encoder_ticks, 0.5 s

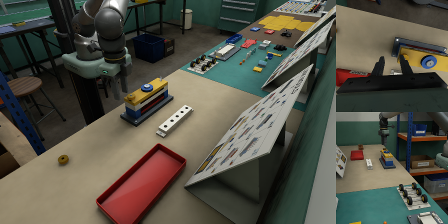R joints -14 50 -62 87 45 71 108, 562 -232 140, 0 0 -100, -28 96 0, 39. Torso joints 474. Camera 1042 -588 516, -48 62 -63, 79 61 0
1893,2613,1346,3042,2565,2852,3282,39,474

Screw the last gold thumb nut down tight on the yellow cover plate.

2112,2667,1461,2918,2536,2836,2815,47,475
